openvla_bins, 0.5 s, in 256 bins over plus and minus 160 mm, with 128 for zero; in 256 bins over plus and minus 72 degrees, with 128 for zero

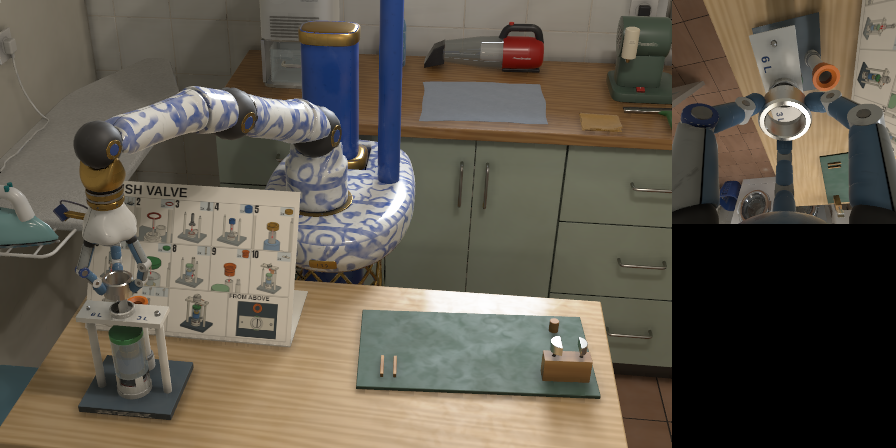R -369 96 1528, 0 87 49, 76 -32 57, 45, tips 0 -29 146, 27 16 146, -27 16 146. Base. Camera 1102, -1 -86 -51

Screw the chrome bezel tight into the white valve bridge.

128 144 135 129 128 128 54 128 128 128 128 128 128 128 127 128 128 128 128
